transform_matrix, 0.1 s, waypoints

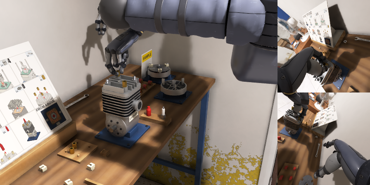R 600 -327 1092, 0 0 -100, 48 88 0, 96, tips 15 -12 123, 24 104 125, 7 106 125, -10 40 66, -21 39 59. L 492 -66 1017, 0 1 -100, -69 -73 0, 7, tips 16 -35 124, 24 -56 125, 6 -57 125, -10 -40 62, -22 -40 56. Base. Camera 175 841 1380, 24 -88 -42, -97 -25 -1
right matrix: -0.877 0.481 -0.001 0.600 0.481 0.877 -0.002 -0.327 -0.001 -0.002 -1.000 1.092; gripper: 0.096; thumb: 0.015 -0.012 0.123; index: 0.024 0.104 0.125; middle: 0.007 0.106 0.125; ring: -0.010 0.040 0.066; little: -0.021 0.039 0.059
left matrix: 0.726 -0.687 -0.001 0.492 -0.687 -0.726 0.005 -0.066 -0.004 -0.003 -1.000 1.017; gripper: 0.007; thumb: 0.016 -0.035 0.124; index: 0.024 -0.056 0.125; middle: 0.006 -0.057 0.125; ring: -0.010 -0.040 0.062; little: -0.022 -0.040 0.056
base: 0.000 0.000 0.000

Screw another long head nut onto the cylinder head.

right matrix: -0.876 0.482 -0.002 0.600 0.482 0.876 -0.007 -0.326 -0.002 -0.007 -1.000 1.092; index: 0.024 0.106 0.124; ring: -0.010 0.040 0.065
left matrix: 0.100 -0.995 0.002 0.492 -0.995 -0.100 0.005 -0.065 -0.005 -0.002 -1.000 1.017; gripper: 0.000; thumb: 0.016 -0.046 0.120; index: 0.022 -0.052 0.124; middle: 0.006 -0.052 0.123; ring: -0.010 -0.041 0.058; little: -0.021 -0.041 0.055
base: 0.001 0.000 0.000
